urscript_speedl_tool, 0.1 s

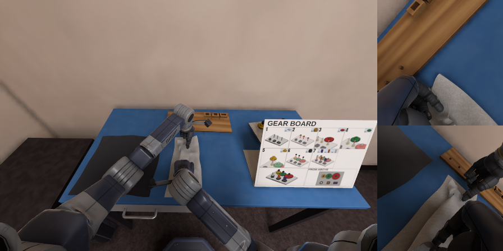R -35 594 266, -1 100 2, -8 -2 100, 0, tips 15 39 125, 17 53 126, 6 45 63, -10 43 56, -22 42 51. L 1 614 460, -7 93 -36, -17 -36 -91, 19, tips 15 -23 124, 15 -70 125, 6 -43 74, -10 -40 66, -21 -39 59. Base. Head 0 46. Camera 1478, 0 72 70, 100 0 0

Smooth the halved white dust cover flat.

speedl(in_tool([0.001, -0.006, -0.002, 0.00, 0.00, 0.00]), a=5) # right
rq_move(255) # right
set_thumb([0.000, 0.000, 0.000]) # right
set_index([0.000, 0.000, 0.000]) # right
set_middle([0.000, 0.000, 0.000]) # right
set_ring([0.000, 0.000, 0.000]) # right
set_little([0.000, 0.000, 0.000]) # right
speedl(in_tool([0.000, 0.000, 0.000, 0.00, 0.00, 0.00]), a=5) # left
rq_move(201) # left
set_thumb([0.000, 0.000, 0.000]) # left
set_index([0.000, 0.000, 0.000]) # left
set_middle([0.000, 0.000, 0.000]) # left
set_ring([0.000, 0.000, 0.000]) # left
set_little([0.000, 0.000, 0.000]) # left
set_base([0.000, 0.000, 0.00])
set_head([0.00, 0.00])
